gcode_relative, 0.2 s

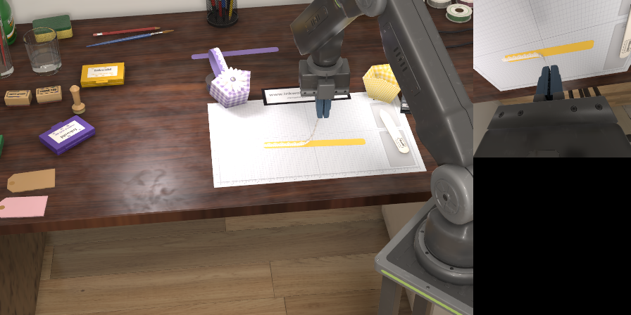R 426 -237 845, 0 1 -100, -74 -67 -1, 2. Camera -302 823 1838, 51 -55 -66, -76 -65 -4

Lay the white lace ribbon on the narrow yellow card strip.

G91 G1 X-19.4 Y-17.7 Z-29.1 A0.0 B0.0 C0.0 S0.8
